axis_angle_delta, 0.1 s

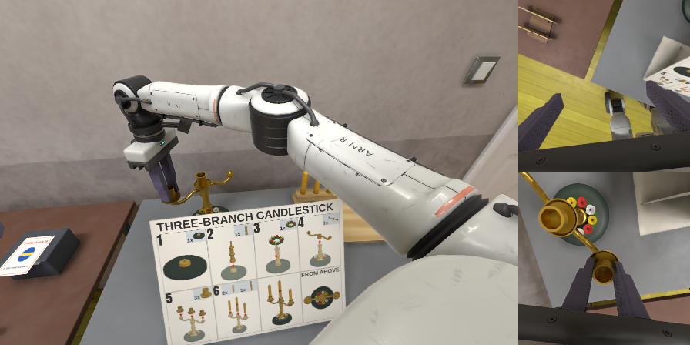R 624 -128 205, -1 0 -100, -66 75 0, 29. L 469 170 384, 0 0 -100, 0 -100 0, 128. Base. Head -38 37. Camera 138 -54 594, 63 -49 -60, -61 -79 0

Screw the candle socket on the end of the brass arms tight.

right position: 0.2 0.0 -0.1; rotation: 0.00 0.00 -1.00 27.0; gripper: 0.0
left position: 0.1 0.0 0.0
base: 0.0 0.0 0.0
head: 0.1 0.0
